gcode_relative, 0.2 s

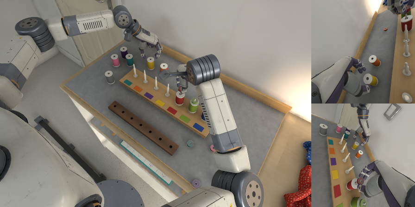R 571 -53 135, 0 1 -100, 71 71 0, 17, tips 15 30 124, 24 62 125, 6 61 125, -10 43 56, -22 41 51. L 677 197 89, 0 0 -100, -71 70 0, 43, tips 16 -18 125, 23 -75 125, 6 -76 125, -10 -40 66, -21 -39 60. Camera 167 -262 672, 43 37 -82, 63 -78 -2

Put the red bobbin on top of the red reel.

T1 G91 G1 X0.1 Y0.3 Z-5.1 A-0.2 B-0.3 C0.0 S2.2
T2 G91 G1 X0.1 Y0.1 Z-9.2 A0.0 B0.0 C0.0 S42.6
